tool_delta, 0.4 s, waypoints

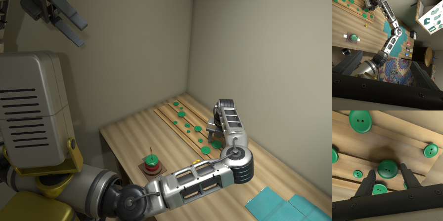R 233 721 631, 0 100 0, 91 0 -42, 57. L -203 173 486, 68 70 -19, 42 -59 -69, 110. Base. Camera 754, 0 64 77, 100 0 0

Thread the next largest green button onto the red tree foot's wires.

R500500504500500500500 L500500500 B500500500
